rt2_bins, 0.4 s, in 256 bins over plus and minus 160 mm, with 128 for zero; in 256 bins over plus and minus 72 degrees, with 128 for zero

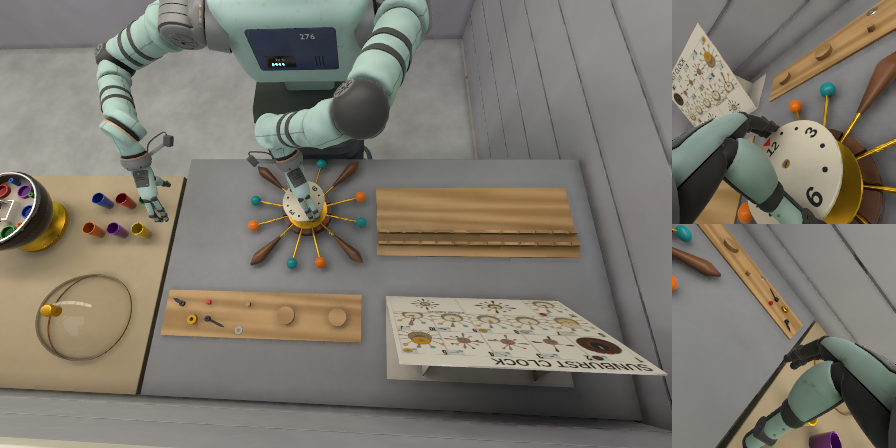R 380 -363 840, 0 -1 -100, 99 11 0, 81, tips 13 -10 103, 18 89 104, 3 90 105. L 367 -2 819, 1 1 -100, -84 -54 -2, 81, tips 13 20 98, 18 -98 100, 4 -98 101. Base. Camera 731 146 1619, -35 -7 -93, -4 100 -6

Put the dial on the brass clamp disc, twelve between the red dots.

0 128 128 128 128 128 128 0 128 128 128 128 128 128 128 128 128 128 127 125 123 123 128 0 128 128 128 128 128 128 128 128 128 128 128 128
